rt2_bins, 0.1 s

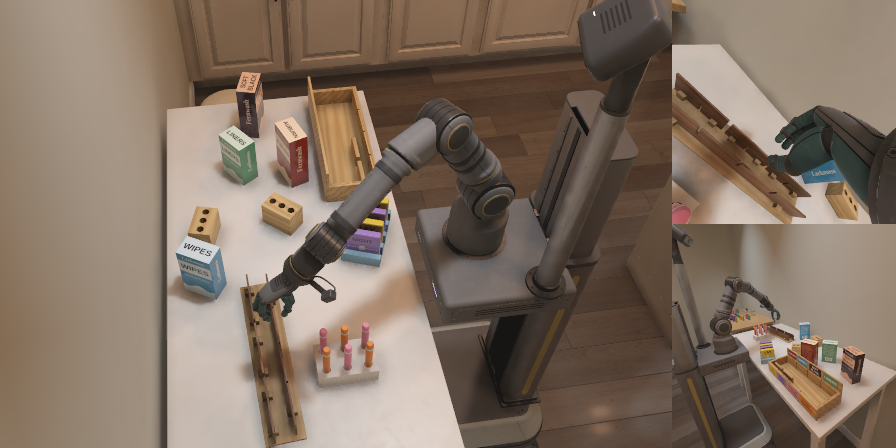R 541 198 163, 0 0 -100, 100 7 0, 19, tips 13 23 105, 18 55 105, 3 55 105. Base. Camera 542 996 1373, -10 -64 -76, -99 15 1

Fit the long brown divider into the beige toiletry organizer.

0 128 128 120 128 128 128 192 128 128 128 128 128 128 128 128 128 128 128 128
